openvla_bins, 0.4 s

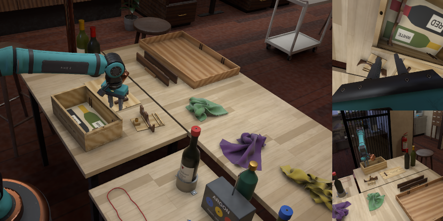R -229 -21 1521, -5 74 67, -94 -27 23, 36. Base. Camera 1063, 9 -80 -60

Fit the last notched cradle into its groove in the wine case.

188 119 169 137 63 80 83 128 128 128
